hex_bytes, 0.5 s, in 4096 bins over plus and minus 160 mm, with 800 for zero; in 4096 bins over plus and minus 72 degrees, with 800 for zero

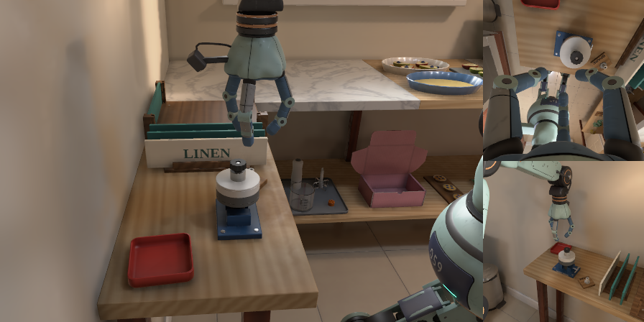R 24 254 593, 0 100 0, 25 0 97, 48, tips 0 -37 146, 26 15 146, -26 15 146. Base. Camera 456, 1 47 88, 100 -1 0

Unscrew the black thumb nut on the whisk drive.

9978BE864807804DFEAE180082180485883181A7A883E81A800800800
